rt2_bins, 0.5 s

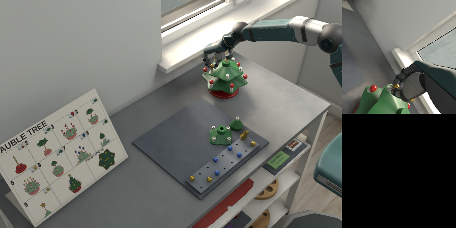R 728 62 154, 3 -12 -99, 97 24 0, 9, tips 15 35 124, 23 59 125, 5 59 125. Camera -146 1190 1195, 52 -52 -68, -71 -71 0

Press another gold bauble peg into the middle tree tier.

0 128 128 124 128 128 128 255 129 133 125 128 125 126 128 125 127
